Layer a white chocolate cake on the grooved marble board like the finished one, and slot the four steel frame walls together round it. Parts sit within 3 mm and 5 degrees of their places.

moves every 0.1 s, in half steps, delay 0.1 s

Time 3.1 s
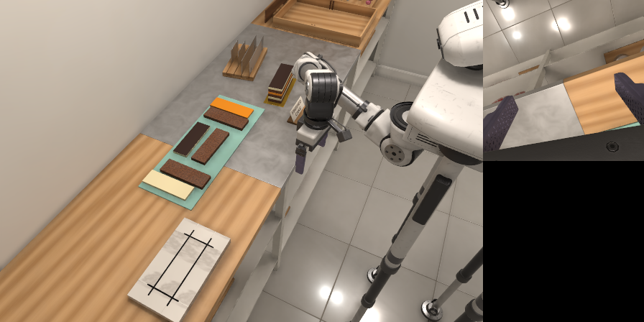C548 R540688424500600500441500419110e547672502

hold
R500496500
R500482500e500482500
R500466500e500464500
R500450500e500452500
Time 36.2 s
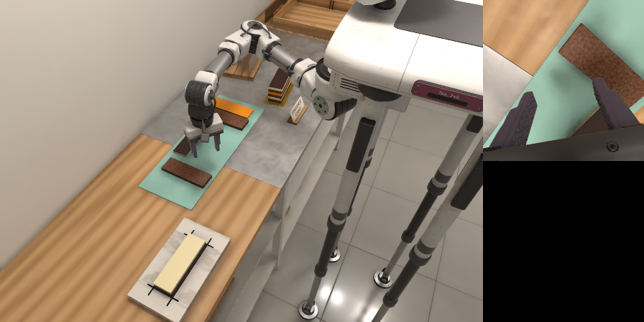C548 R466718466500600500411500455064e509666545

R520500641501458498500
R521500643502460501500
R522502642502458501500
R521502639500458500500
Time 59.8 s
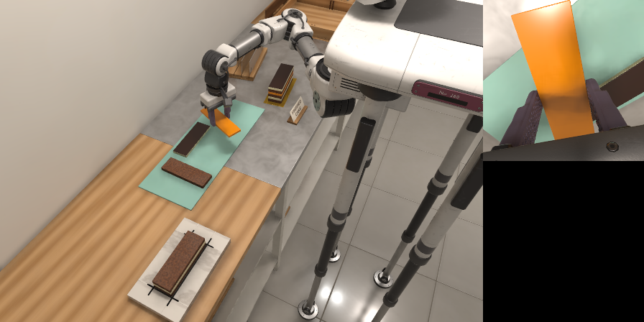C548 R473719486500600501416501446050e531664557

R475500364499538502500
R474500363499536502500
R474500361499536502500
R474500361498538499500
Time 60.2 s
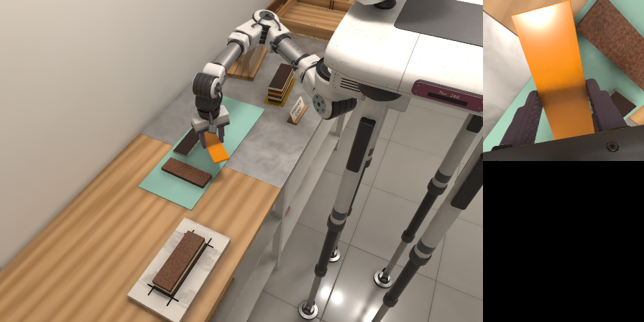C548 R468719461500600501406500466050e507658542

R474498363500538500500e399488394
R475498364499536502500
R475498364499536502500
R474498363497536501500
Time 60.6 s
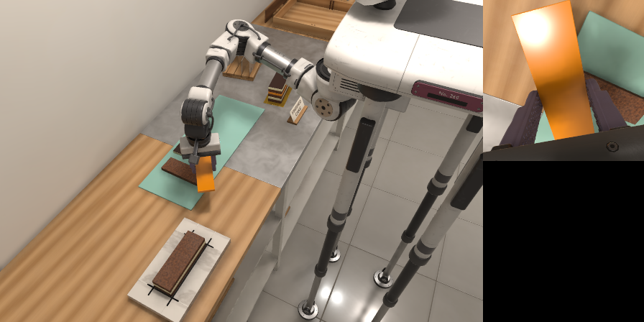C548 R463719433500600501400500492050e488655519

R474498363497538501500
R474498363499538502500
R474498363500536500500
R474498363500536500500
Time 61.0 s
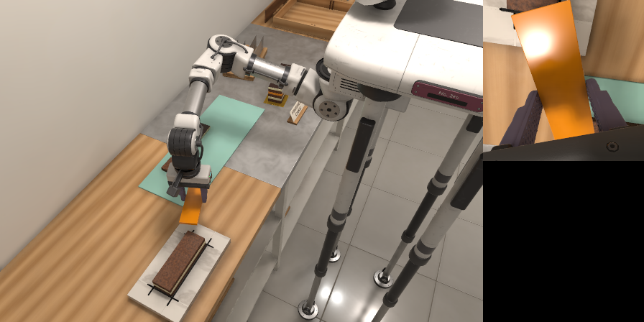C548 R457719402501600501402500520050e477654492

R474500366499536502500
R475504377499534502500
R478510394497528501500
R481520418497522501500
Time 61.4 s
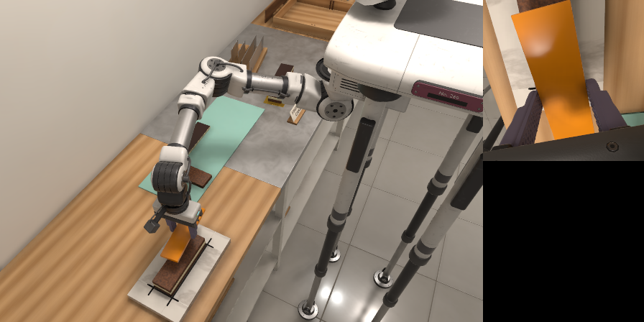C548 R453719380501600501408500540050e475656467

R485530441499516502500
R490536468499510502500
R496536487
R498524499
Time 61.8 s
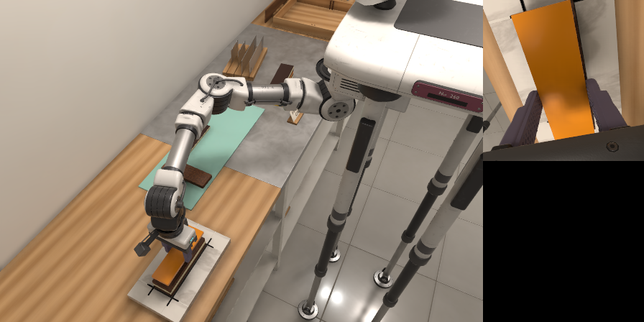C548 R451727372500600501412500547050e475661458

R499508502500500500500
hold
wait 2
R500502500
R500506500
